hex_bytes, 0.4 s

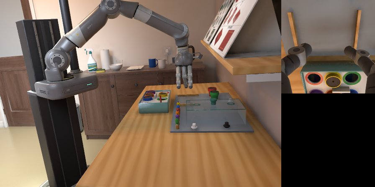R 237 298 1265, 7 100 1, -27 3 -96, 62, tips 0 -44 176, 30 117 163, 0 42 178, -30 124 157. Base. Camera 422, -2 26 97, 100 9 0

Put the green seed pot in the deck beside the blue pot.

AD57A683B86EA7057D9798008008008008157F1800800800800800800800800800
